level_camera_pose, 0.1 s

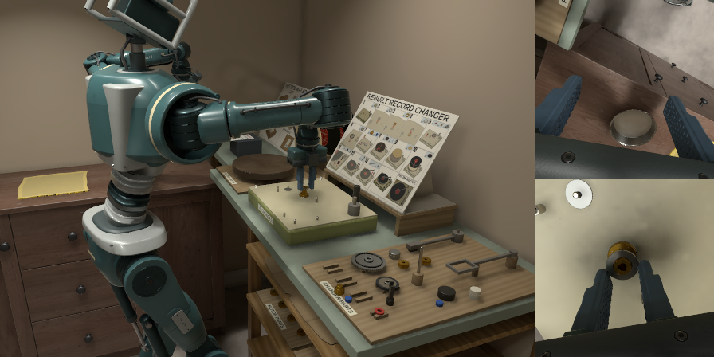R 123 490 1266, 1 100 0, 92 -1 38, 27. L -296 331 1560, 0 100 0, -80 0 -60, 80. Base. Camera 583, 0 35 94, 100 -1 0
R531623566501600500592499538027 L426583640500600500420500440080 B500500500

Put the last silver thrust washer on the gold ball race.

R531625566501600500592499538000
